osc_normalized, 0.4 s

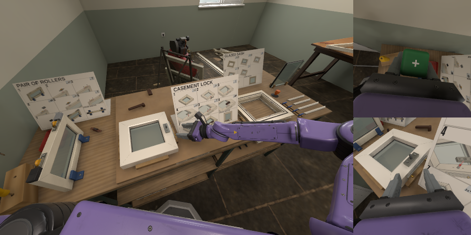R 486 33 973, 27 81 -53, 95 -31 0, 59. L 223 750 1186, -22 52 -83, 91 40 0, 46. Base. Head 8 49. Camera 127 12 1497, 65 9 -76, 14 -99 0

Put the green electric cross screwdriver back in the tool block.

[0.000, 0.000, 0.000, 0.000, 0.000, 0.000, -0.26, -0.134, 0.008, -0.132, 0.000, 0.011, 0.170, 0.23, 0.000, 0.000, 0.000, 0.000, 0.000]
